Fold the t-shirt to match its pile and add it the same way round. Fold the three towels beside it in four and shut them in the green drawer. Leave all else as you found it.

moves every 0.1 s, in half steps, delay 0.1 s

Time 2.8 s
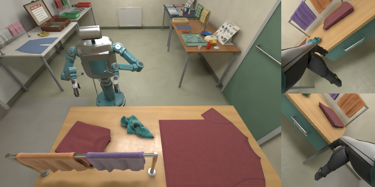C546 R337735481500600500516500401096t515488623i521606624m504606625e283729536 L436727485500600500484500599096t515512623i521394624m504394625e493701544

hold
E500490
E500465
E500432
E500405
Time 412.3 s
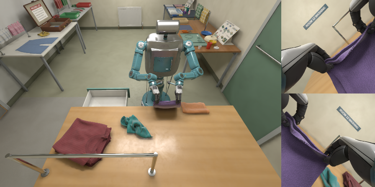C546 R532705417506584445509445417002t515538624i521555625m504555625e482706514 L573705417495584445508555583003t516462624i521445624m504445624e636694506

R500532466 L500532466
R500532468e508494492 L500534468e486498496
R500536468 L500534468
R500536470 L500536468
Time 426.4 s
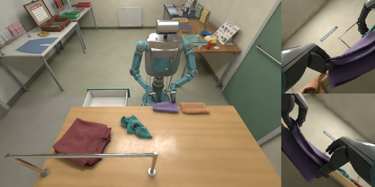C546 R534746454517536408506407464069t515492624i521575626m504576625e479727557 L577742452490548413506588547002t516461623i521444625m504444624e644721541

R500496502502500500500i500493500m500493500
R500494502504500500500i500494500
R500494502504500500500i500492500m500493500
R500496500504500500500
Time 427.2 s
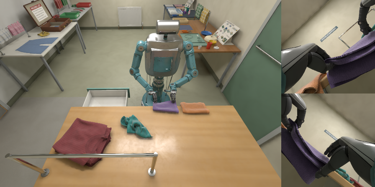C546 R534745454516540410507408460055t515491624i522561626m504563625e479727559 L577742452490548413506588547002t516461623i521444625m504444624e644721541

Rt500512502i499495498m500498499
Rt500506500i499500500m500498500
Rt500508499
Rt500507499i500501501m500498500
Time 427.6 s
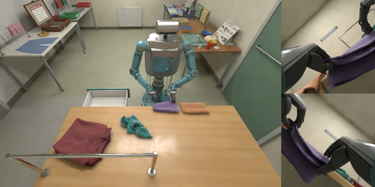C546 R534745454516541410507409460044t515500625i521559625m504560625e479727560 L577742452490548413506588547002t516461623i521444625m504444624e644721541

Rt500510499i500498500m500497500
Rt500513500
Rt500514500
Rt500516500
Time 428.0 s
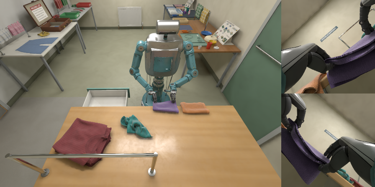C546 R534745454516541410507409460028t515514624i521557625m504557625e479727560 L577742452490548413506588547002t516461623i521444625m504444624e644721541

Rt500515500
Rt500514500
Rt500513500
Rt500505499i500496499m500497499
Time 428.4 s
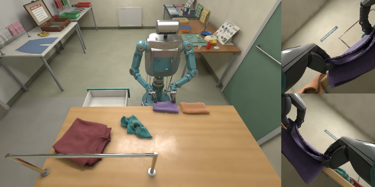C546 R534745454516541410507409460013t515529625i521557625m504557625e479727560 L577742452490548413506588547002t516461623i521444625m504444624e644721541

Rt501510496i500490497m500493498
Rt501515494i499485495m500490497
Rt501516495
Rt501515495
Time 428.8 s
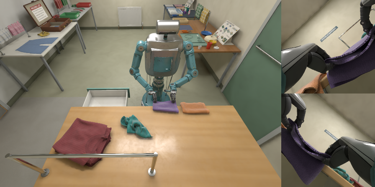C546 R534745454516541410507409460002t515534623i520551624m504551624e479727560 L577742452490548413506588547002t516461623i521444625m504444624e644721541

Rt502516495i500489496m500495498
Rt502517494i500488495m500494497
hold
Rt501518494i499487495m501493497
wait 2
Rt501519494
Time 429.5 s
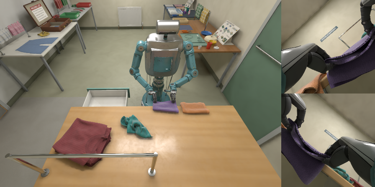C546 R534745454516541410507409460002t516533624i521550625m505550625e479727560 L577742452490548413506588547002t516461623i521444625m504444624e644721541

Rm500493497
Ri499487495
R500496498502500500500t501520493 L500498500
R500488496504502500500m501492497 L498490500502500500500
R500480492508502502500t501522493i495487495m501492497 L498484498504500500500
R500472488510502502500 L500478494506500500500
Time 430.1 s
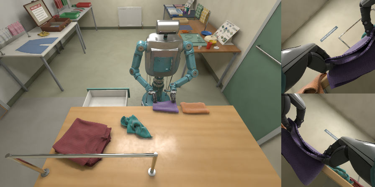C546 R534744454516542411507409459001t517533624i525548625m504550625e479728560 L576741452490548413506588548002t516461623i521444625m504444624e644721541

R500466486512504502500t501523492m500492496 L500472490508500500500
R498462484516504502500i497487494m500491496 L498468490510502500500
R498458480516504502500t502524492e544508512 L498466488510502500500
R498456478514504502500e514502484 L498466484510500500500
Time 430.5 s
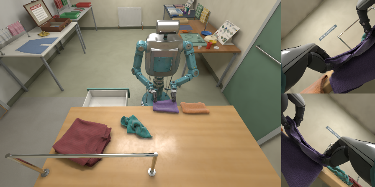C546 R534737451513551415507414450001t515532625i521548625m505548626e486729565 L576736450490553416506585553002t516462623i521444625m504444624e646719540

R498460476514504502500 L498466482510500498500
R498466474514502502500 L498466480510500498500e504486474
R500466474514500504500 L500466478510498500500e502482470
R500466472514500502500 L500464474512498500500e498482470
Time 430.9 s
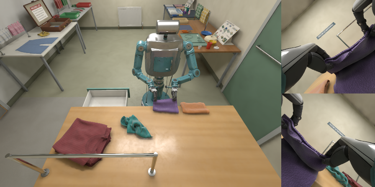C546 R533728446511559420507419441001t514532625i519547624m505548626e485729558 L576729447490559420507580559002t516462623i521444625m504445624e647717535

R498466468514502502500 L498462470512500498500
R498466466512502502500 L498464466512500498500
R498468464512500502500 L500466462512498498500
R498472464512500502500 L500470462512498498500
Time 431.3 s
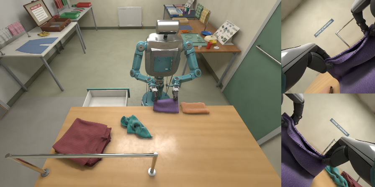C546 R533721440509567426508426434001t514531625i519547624m505548626e481725545 L576721441491566426507575566002t516462623i521444625m504445624e646713529

R498476464512502502500 L498476462512500500500
R500482462512502500500 L500482460512500500500
R500486460510500500500 L500486460510500498500
R498492458508500500500 L500492458508500498500e488476468
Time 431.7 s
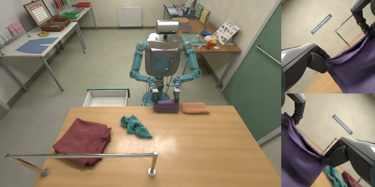C546 R533716432507573432508432427001t514531625i519547624m505547626e481720534 L575716432492573432507568573003t516462623i521444625m504445624e643709521

R498496458508500500500 L500494456508500500500e488476470
R500496456506500502500 L500494456506500500500e486478472
R500494456506500502500 L500494456506500500500
R500496456506500500500 L500498454506500500500
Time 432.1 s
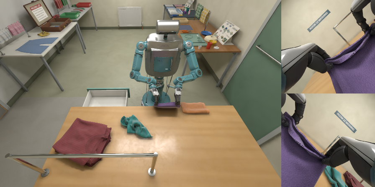C546 R533715421507577437509437423001t514531625i519547624m505547626e483714523 L575715422493577437508564577003t516462623i521444625m504445624e640703513

R500498454506500500500 L500498454506500500500
R500498456506500500500 L500498456506500498500
R500498458506500500500 L502498460506500498500
R500504460 L502502462
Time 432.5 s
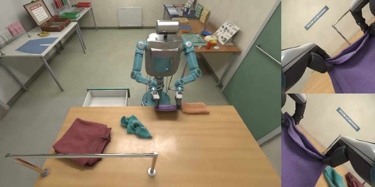C546 R533715413507580440509440420001t514531625i519547624m505547626e486710518 L575715413493580440508560579003t516462623i521445625m504445624e636699509

R500508462502500500500 L500506464502500500500
R500514462502500502500 L500514466502500500500
R500518462502500502500 L500518466502500500500
R500524464502500500500 L500524466502500500500
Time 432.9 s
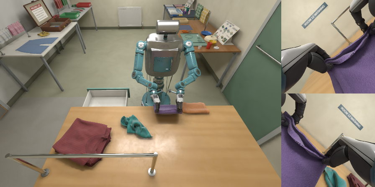C546 R533716404506582443509442419001t514531625i519547624m505547626e489706512 L576716405494581442509558581003t516462623i521445625m504445624e631696506

R498528466502500500500 L500526470502500500500
R500528468502500500500 L500528474502498500500
R500526474 L500526478
R500520480 L500520482502500500500
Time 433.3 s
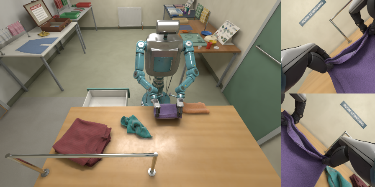C546 R533722397506583444509444418001t514531625i519547624m505547626e494702508 L576722399494582443508557582003t516462624i521445625m504445624e625694504

R500514488502500500500 L500514488
hold
R500502500
hold
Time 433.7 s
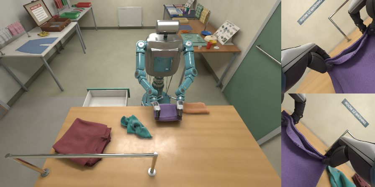C546 R533725394506583445509444417001t514531625i519547624m505547626e497700506 L575725396494583444508556582002t516462624i521445625m504445624e622693503

hold
hold
R500498506 L502500506
R500496512 L502498512e518500502
R500496520498502500500 L502496516500502500500e524504504
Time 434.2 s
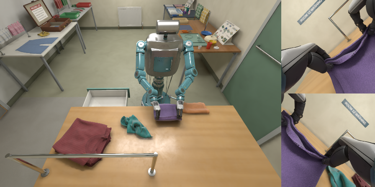C546 R533725395506583445509444417001t514531625i519547624m505547626e496700507 L576725397494583444508556582002t516462624i521445625m504445624e622694503

R502494526e484520516 L502492520e524508508
R502494532498502500500e480520520 L504494526500502500500
R502492534498502500500 L502492528498502500500
R502494534498504500500 L504496528
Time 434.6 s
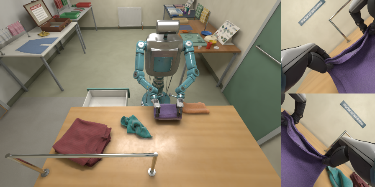C546 R534724401506582443508443418001t514531625i519547624m505547626e493704510 L576724402493582444509557582002t516462624i521445625m504445624e628695505

R500494534 L504496528500502500500
R502494534 L502496528498502500500
R502494534498500500500 L504496528
R502494534496502500500 L504496528498500500500
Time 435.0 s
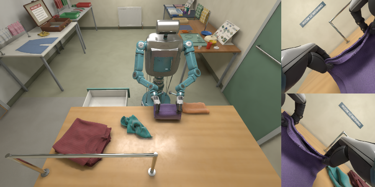C546 R534722408505582442507442419001t514531625i519547624m505547626e491709515 L576723408492581443510558581002t516462624i521445625m504445624e633698508

R502494536496502500500 L504496528496500500500
R502494536496500500500 L502496528496500500500
R502496534496500500500 L504496526496500500500
R504498534496500500500 L504498526496500500500e520510514
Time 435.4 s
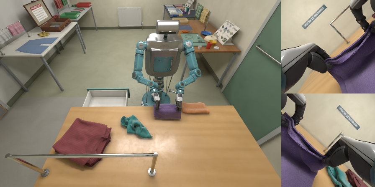C546 R535721417505579439506439421001t514531625i519547624m505547626e488715522 L577722415492580440510560579002t516462624i521445625m504445624e638702513

R504500534494500500500 L504500528494500500500e520510514
R502504534494500500500 L502506528494500502500
R502510534494500500500 L502510528494500502500
R502514534492500500500 L504514526492500500500
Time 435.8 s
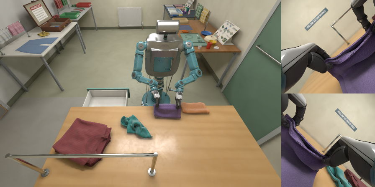C546 R535722424505577436506436424001t514531625i519547624m505548626e487719529 L578722421492577437510564576002t516462623i521444625m504445624e641705517

R502516532492500500500 L504516526492500500500
R502518532492500500500e494516534 L504518526494500502500
R502518532492500500500 L504518526492500502500
R504520530492500500500 L504520524492500500500
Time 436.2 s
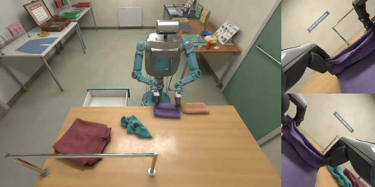C546 R536725431505572431506431428001t514531625i519547624m505548626e486723537 L578726426491573432510568572002t516462623i521444625m504445624e643710522

R502522530492500500500 L502520524492500500500
R502522530492500500500 L502522524490500502500
R502522530490500498500 L504524526490500502500
R502524528490500498500e498510536 L504524524490500500500
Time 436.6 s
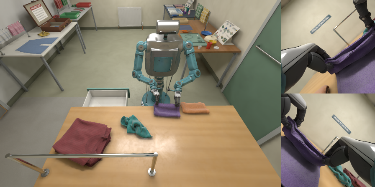C546 R536730437506568427505426432001t514532625i519547624m505548626e487727546 L579730431490568427509573568002t516462623i521444625m504445624e644714529

R502524528490500500500e488506526 L502522522490500500500
R500526526490500500500e494506528 L502524522490500502500
R500526526490500500500 L502524522490500502500
R500526524490500500500 L502522520490500502500
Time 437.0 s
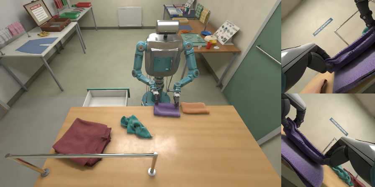C546 R537734442506563422505422437001t514532625i519547624m505548626e486728551 L579735436490563423509578563002t516462623i521444625m504445624e643717533

R502528524492500500500e500504526 L502522520492500502500e500508516
R502524524492500500500e494502518 L504524518492498500500
R500520522492500500500 L504520516492500500500
R500518516 L502516514
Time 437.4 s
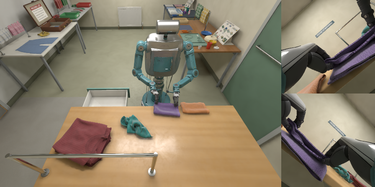C546 R537739447506558418505418443001t514532625i519547624m505548626e487729557 L580739440489558419508582557002t516462623i521444625m504445624e643719537

R500512512496500500500 L502514510496500500500
hold
R500504502 L500502502
hold
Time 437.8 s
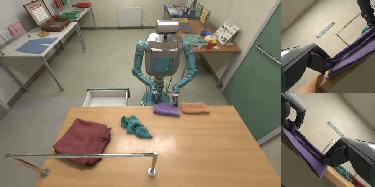C546 R537741449506556417505417445001t514532625i519548624m505548626e486729559 L580741441489556418508583555002t516461623i521444625m504444624e643720539

hold
hold
R498500502 L500500504
R496500502498500498500 L500500508498498500500
R496502502496498498500 L500502512
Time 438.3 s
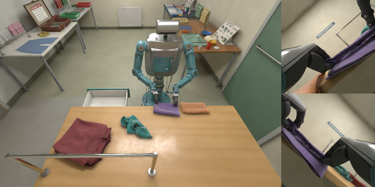C546 R537741450507555417505417445001t514532625i519548624m505548626e486729559 L580741442489556418508583555002t516461623i521444625m504444624e643720540

R496502504496496500500 L498502516496498502500
R496500504496496500500 L498502518494498502500
R496500504496498500500 L498502518
R496502504496498500500 L498502518496500500500
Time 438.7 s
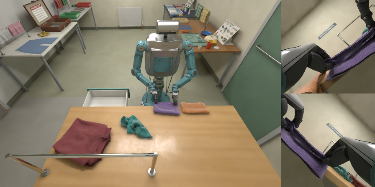C546 R537741450509553416505415448001t514532625i519548624m505548626e484728559 L579742445490553416506585553002t516461623i521444625m504444624e643721542

R498502504496496500500 L498502516496500500500
R498502502 L498502512496498502500
R498500502498498498500 L498502510
R498500500 L500502506498500500500
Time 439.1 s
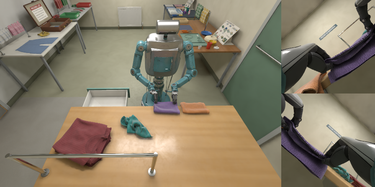C546 R536742451511551415506414450001t514532625i519548624m505548626e482728558 L579742448490551414505586550002t516461623i521444625m504444624e643722544

hold
hold
hold
hold
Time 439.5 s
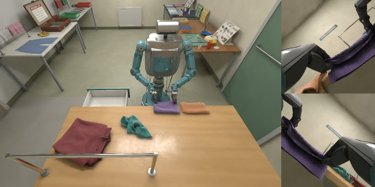C546 R536742451511550414506414450001t514532625i519548624m505548626e481728558 L579742449490550414506587550002t516461623i521444625m504444624e643722544

R500500502t502521493i501490495m499495496 L500498500t501487496i500509497m500503499
R500498502500500502500t501511497i502501500m499504499 L500498502t500497499i500502499m500498500
R500498502t501508499i502505500m499506499 L500498502t499504501i500497500m500496501
R500498504t500500499i501514501m500512500 L498498504t499510501i500491500m500491501
R500498506498500500500t500503500i501507500m500506500 L498496506t499507501i500495500m500496501
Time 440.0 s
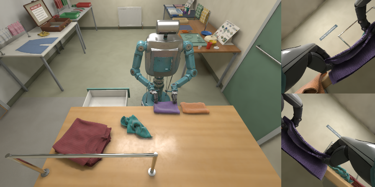C546 R536741451511550414507414450005t515535625i521555626m504556626e481728559 L579742449490550414506587550010t515465624i521440625m504440625e643722545

R500498508t500496500i500510499m500510499 L500498510t500510500i500492500m500493500
R502500512498500500500t500498500i500502499m500502499 L500498512498500500500t500503500i500498500m500499500
R502500514498500500500t500493500i500506500m500506500 L500500516t500506500i500494500m500494500
R500500516498500500500t500497500i500501501m500501501 L500500520498500500500t500501500i500498500m500498500
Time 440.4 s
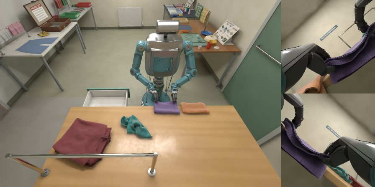C546 R536741453511549414506413451015t515533625i521563625m504562625e481728560 L579741451490549414506587549023t515473624i521434625m504435625e643723546

R500500518496500500500t500493500i500506500m500506500 L500500524496502500500t500507500i500493500m500492500
R500502522496498500500t500498500i500501500m500502500 L500502528t501502500i500499500m500498500
R500504524496498500500t500493500i500506500m500507500 L500504530496502500500t500507500i500494500m500493500
R500504524496498498500t500498500i500501500m500501500 L498504530t500502500i500498500m500498500
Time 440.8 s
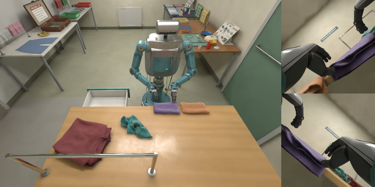C546 R536741458512547413507412453024t515527625i521567625m504567625e479728562 L579741457489548413506588547033t515477624i521429625m504429626e645723549

R500504520496498498500t500493500i500507500m500506500 L500504524496502502500t500507500i500493500m500493500
R500506516496498500500t500499500i500501500m500501500 L502506518496502502500t500502500i500498500m500499500
R500510512496498500500t500494500i500506500m500506500 L502510514494502500500t500507500i500494500m500494500
R500512510494498500500t500498500i500501500m500501500 L502512510494502500500t500502500i500499500m500499500
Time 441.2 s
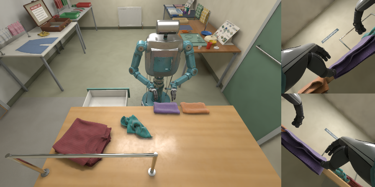C546 R536742462513544411507410456034t515523625i521571625m504571625e477727564 L579742462488545411506589544043t515482624i521424625m504424626e646723552

R500514506494498500500t500493500i500507500m500507500 L502514506494502502500t500507500i500493500m500493500
R500516506494498498500t500499500i500501500m500501500 L502516506494502502500t500501500i500498500m500499500
R500516504494498498500t500494500i500506500m500506500 L502516504494502500500t500506500i500493500m500493500
R500516502494496500500t501499500i500501500m500501500 L502516502494502500500t501502500i500499500m500499500
